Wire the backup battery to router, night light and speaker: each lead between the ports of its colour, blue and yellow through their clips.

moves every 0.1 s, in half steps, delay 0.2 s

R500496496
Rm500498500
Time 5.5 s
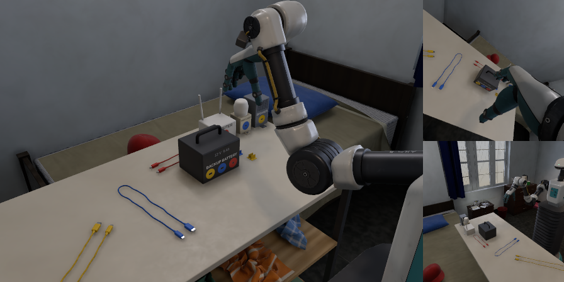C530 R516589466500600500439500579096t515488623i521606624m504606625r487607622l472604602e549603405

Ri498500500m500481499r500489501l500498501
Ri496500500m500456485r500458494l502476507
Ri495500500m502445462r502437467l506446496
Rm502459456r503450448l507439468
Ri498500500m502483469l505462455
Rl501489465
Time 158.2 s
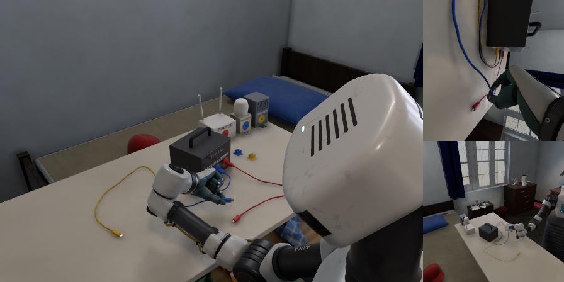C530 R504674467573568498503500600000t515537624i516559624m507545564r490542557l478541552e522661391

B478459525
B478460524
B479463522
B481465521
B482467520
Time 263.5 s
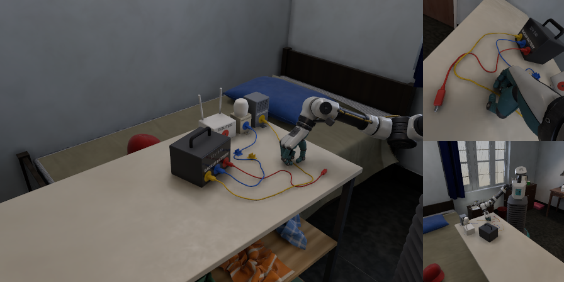C530 R571688531508598483410500457007t517531606i518563608m506544574r490540566l479539560e664656531

R502500499499500498500t500505500i500495500
hold
R501500497500500500500
Ri500495500
hold
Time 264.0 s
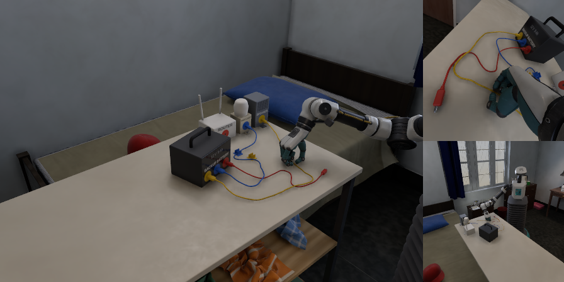C530 R571688531509598483410501457002t517535606i518559608m506544574r490540566l479539560e664656531

Rt500501501i500496501
Rt500497500i500496500
Rt500500499i500498499
Rt501505497i501495497m500500498r500500497l500500498
Rt501509496i501493496m500500497
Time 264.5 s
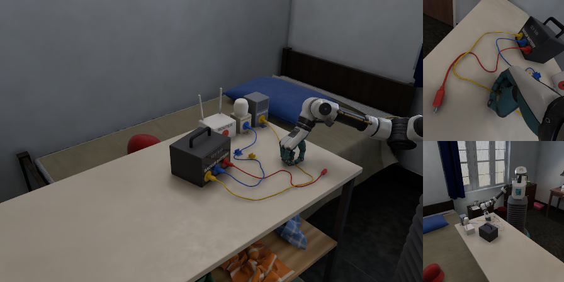C530 R571688531508598483410500457000t517537606i519553608m507544574r490540566l479539560e664656531

Rt501508497m500500497r500500497l501500497
Rt501508497m500500497r500500497
Ri501493496m500500497r500500497l501501498
Rt501508496m500500497r500500497l501500498
R502498499m500500497r500500497l500500498
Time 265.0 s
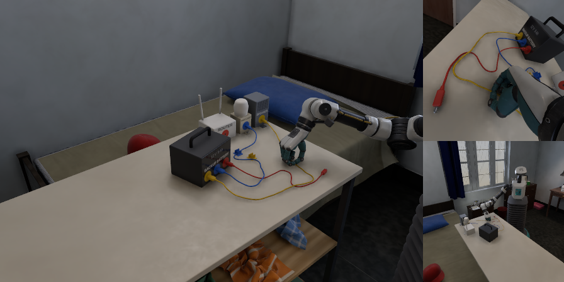C530 R571688531508598483410500457000t518538605i519552607m507544570r490540563l479539557e664656531

Rm500500497l500500498
R502496499m500500497r500501497l500500498
R502494499i501492496m500500497l500501498
R501490497
R497484499499502503500t500507496i500493496m500501498r499501499l500501499
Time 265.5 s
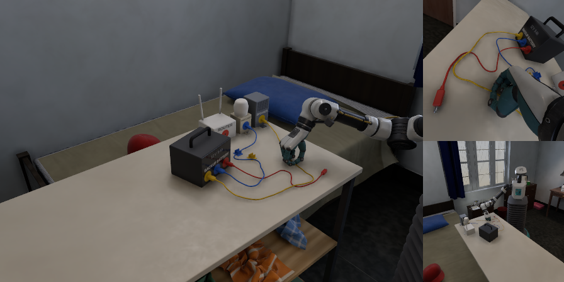C530 R571688531508598483410500457000t518538605i519552607m507544566r490540559l479540553e664656531

R493476499498506505500t498506498i496497498r499501499l500501499
R487472500496512509500t498505498i495498498
R485474501497514511500i497497498r500501499
R486478503497512511500m500500501r500501500
R492486502497508506500
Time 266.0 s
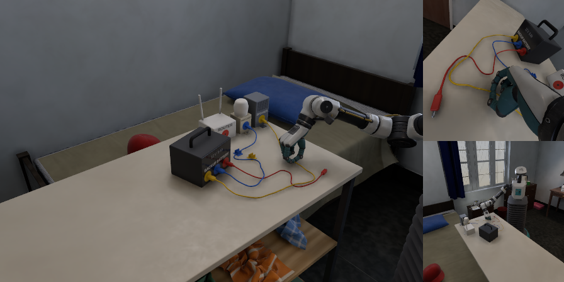C530 R569685531504598481408497461000t518538606i520551608m507545563r490542556l478541551e665655532

hold
hold
hold
R491496500501510502500
R479496503501522502500
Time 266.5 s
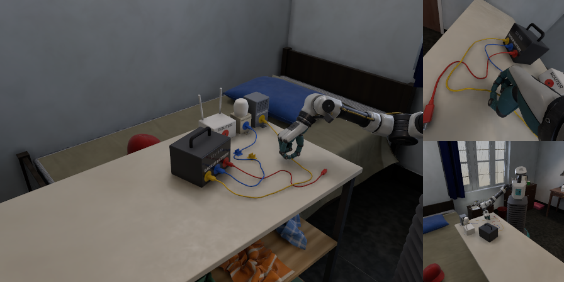C530 R567682532499598479406491467000t517538606i520552608m507545564r490543557l478541551e666654534

R460496506503538501500
R445496507503554501500
R434496509501564502500t501505498i501495497
R429496511501570502500t501506497
R427494512503572501500t501507497i501493496m500500499
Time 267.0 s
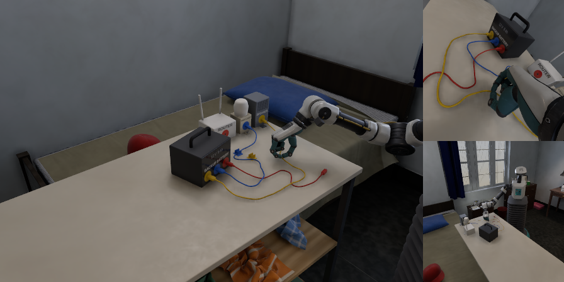C530 R557682533492598481400491497000t517538606i520552608m507545564r490543557l478541551e661659527

R429494511503570501500t501508496r500501499
R430496509503568501500i501492495
R434496509504564500500t501510495i500491494
R442496507504556500500
R451494506504548500500i502490494
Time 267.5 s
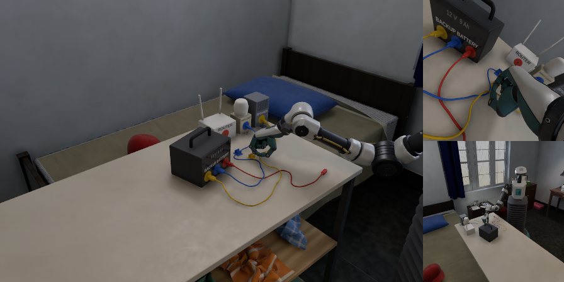C530 R539682537482598490417491555000t517539606i519552608m507545563r490543556l478541551e641665505

R468496504502534499500
R479496500502522499500
R490496499t501509495i501491494
Rt501506497i501494496
R502496499501502502500t500505497i500495496
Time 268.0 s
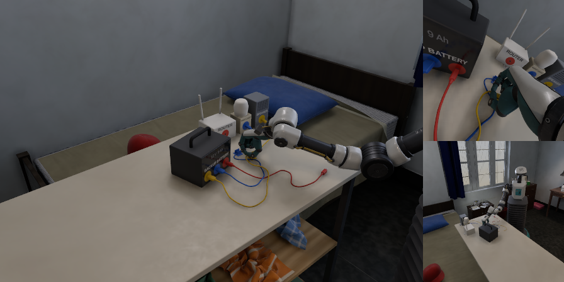C530 R529682538481598497438490578000t517539607i520551609m507545563r490543556l478541551e626659493

Rt500505497
Rm500500501
Rr500500501
hold
hold
R504500498
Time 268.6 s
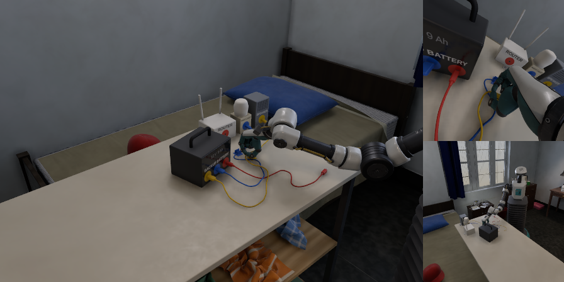C530 R528682539480598498439489579000t517538607i519552608m507545563r490543557l478541551e626659492

R504506498500502500500
R503512501
R502516499500502500500
R502514499500502500500
R504512498
R504508498
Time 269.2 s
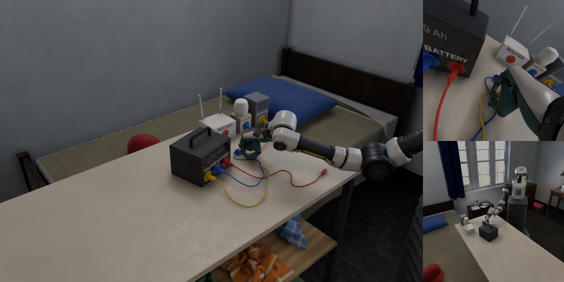C530 R529685539480598498440490579000t517538607i519552608m507545563r490543557l478541551e626660492

R502504499
hold
Rt501506497i501494496
Rt501507497i501493496r500500499
Rt502508496i502492495m500500499
